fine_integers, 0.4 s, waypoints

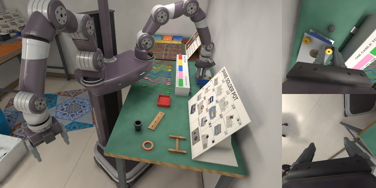R 239 -499 940, 0 0 -100, 0 100 0, 94. L 310 497 876, -1 -1 -100, -62 -78 1, 27. Base. Camera 756 -555 1482, -57 58 -58, 71 70 0
23886,-49915,93972,3,-31397,-12,9400,31041,49725,87646,29572,-10327,-36,2655,0,0,0

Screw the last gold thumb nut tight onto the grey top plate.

23885,-49922,93968,3,-31405,-14,9400,31055,49759,87673,31192,3254,-26,2655,15,46,-2
